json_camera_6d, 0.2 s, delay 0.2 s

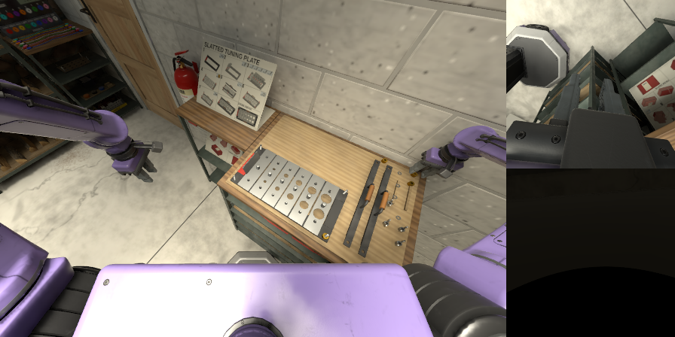R 676 14 688, 5 45 89, 88 40 -25, 34. L -355 21 577, 0 53 85, 4 -84 53, 28. Base. Head 0 58. Camera 631, 0 -53 -85
{"right": {"position": [0.676, 0.014, 0.688], "rotation": [0.469, -0.799, 0.377, 0.882, 0.400, -0.249], "gripper": 0.034}, "left": {"position": [-0.355, 0.021, 0.577], "rotation": [-0.999, -0.030, 0.019, 0.036, -0.844, 0.534], "gripper": 0.028}, "base": [0.000, 0.000, 0.000], "head": [-0.002, 1.012]}

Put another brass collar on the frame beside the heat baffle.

{"right": {"position": [0.676, 0.020, 0.700], "rotation": [0.468, -0.800, 0.375, 0.882, 0.400, -0.248], "gripper": 0.034}, "left": {"position": [-0.355, 0.021, 0.577], "rotation": [-0.999, -0.030, 0.020, 0.036, -0.844, 0.535], "gripper": 0.028}, "base": [0.000, 0.000, 0.000], "head": [-0.003, 1.011]}
